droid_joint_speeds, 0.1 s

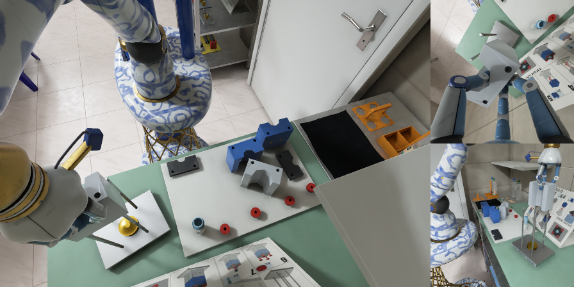R joints 22 28 6 62 -7 93 -30, 532 -177 1162, -7 -5 -100, 97 23 -8, 10, tips 0 -25 146, 5 6 146, -4 5 147. Torso joints 539. Base. Camera 671 -16 1535, -46 19 -87, 33 94 3

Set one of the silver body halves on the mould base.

[0.01, 0.00, 0.00, 0.12, 0.00, -0.11, 0.00, 0.76, 0.000, 0.000, 0.000, 0.000, 0.000, 0.000, 0.000, 0.000, 0.000, 0.000, 0.000, 0.000, 0.00]
